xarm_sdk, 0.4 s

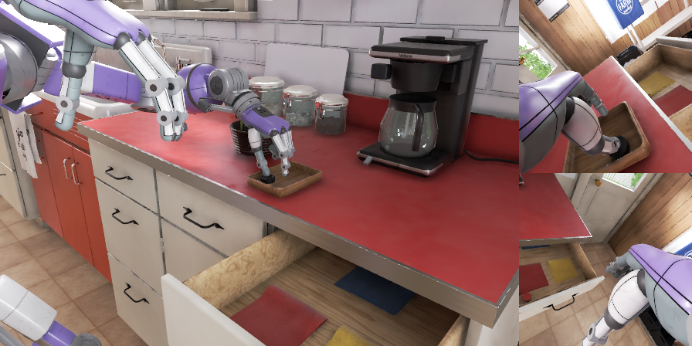R 400 -263 1155, 0 0 -100, 99 -15 0, 96, tips 15 -12 123, 21 106 124, 4 106 125, -13 107 122. L 576 119 947, 21 -22 -95, -66 69 -30, 24, tips 15 -20 125, 15 -74 126, 7 -44 74, -10 -40 66. Camera 535 -654 1260, 1 92 -38, 100 -1 0
right.set_servo_cartesian([400.4, -263.0, 1155.1, 179.9, -0.2, 81.1])
right.set_gripper_position(850)
right.move_thumb(14.9, -12.0, 123.1)
right.move_index(21.1, 105.6, 124.2)
right.move_middle(3.9, 106.3, 125.3)
right.move_ring(-12.5, 106.7, 121.6)
left.set_servo_cartesian([575.6, 119.4, 947.2, -162.6, 0.0, -136.1])
left.set_gripper_position(212)
left.move_thumb(15.1, -19.8, 124.5)
left.move_index(14.9, -73.9, 125.8)
left.move_middle(6.7, -43.6, 74.5)
left.move_ring(-10.2, -40.3, 65.8)

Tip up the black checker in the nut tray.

right.set_servo_cartesian([400.9, -263.2, 1154.8, 180.0, -0.2, 81.1])
left.set_servo_cartesian([589.6, 105.5, 944.2, -162.7, -0.1, -136.2])
left.set_gripper_position(219)
left.move_thumb(15.1, -19.0, 124.7)
left.move_index(14.9, -73.8, 125.7)
left.move_middle(6.7, -43.6, 74.6)
left.move_ring(-10.3, -40.5, 65.1)
